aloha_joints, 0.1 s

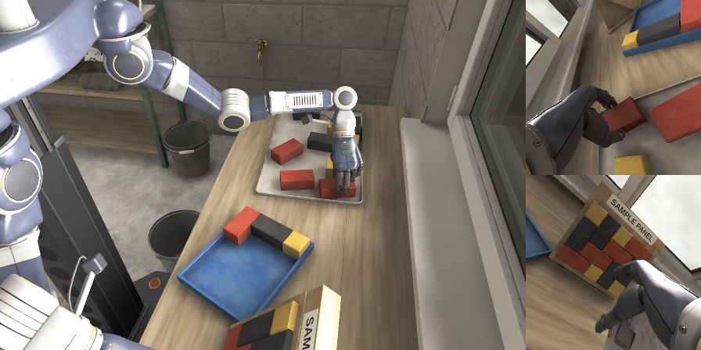R joints 91 18 -47 129 38 -105 -19, 340 -357 176, 0 0 -100, 100 0 0, 96, tips 15 -12 123, 21 106 124, 4 106 125, -13 107 122, -28 104 102. L joints 28 53 -21 37 54 -90 -91, 584 289 42, -1 0 -100, -27 96 0, 43, tips 15 -17 125, 24 -75 126, 6 -75 125, -10 -40 62, -21 -40 56. Torso joints 563. Base. Camera 572 -522 775, -19 73 -66, 98 21 -4
[0.497, 0.927, -0.362, 0.653, 0.934, -1.565, -1.590, 0.44, 0.015, -0.017, 0.125, 0.024, -0.075, 0.126, 0.006, -0.075, 0.125, -0.010, -0.040, 0.062, -0.021, -0.040, 0.056, 1.589, 0.311, -0.826, 2.250, 0.666, -1.840, -0.338, 1.00, 0.015, -0.012, 0.123, 0.021, 0.106, 0.124, 0.004, 0.106, 0.125, -0.013, 0.107, 0.122, -0.028, 0.104, 0.102, 0.563, 0.000, 0.000, 0.000]

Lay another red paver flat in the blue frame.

[0.506, 0.926, -0.356, 0.750, 0.934, -1.624, -1.522, 0.29, 0.019, -0.061, 0.109, 0.022, -0.051, 0.120, 0.005, -0.052, 0.117, -0.010, -0.040, 0.060, -0.020, -0.040, 0.054, 1.592, 0.310, -0.825, 2.251, 0.668, -1.841, -0.341, 1.00, 0.015, -0.012, 0.123, 0.021, 0.106, 0.124, 0.004, 0.106, 0.125, -0.013, 0.107, 0.122, -0.028, 0.104, 0.102, 0.563, 0.000, 0.000, 0.000]
